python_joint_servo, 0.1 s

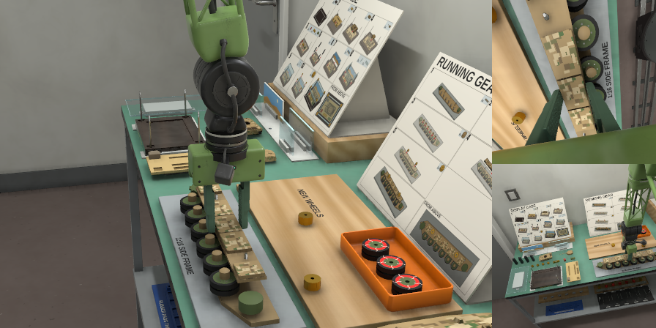R joints 4 60 111 0 9 -92, 798 -52 52, 0 0 -100, -100 2 0, 42. Torso joints 858. Base. Camera 559 -1020 580, 25 89 -39, 96 -27 0
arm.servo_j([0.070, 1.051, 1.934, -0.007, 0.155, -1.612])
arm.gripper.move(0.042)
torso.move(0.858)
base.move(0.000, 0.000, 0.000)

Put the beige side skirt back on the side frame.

arm.servo_j([0.070, 1.057, 1.932, -0.007, 0.152, -1.612])
arm.gripper.move(0.032)
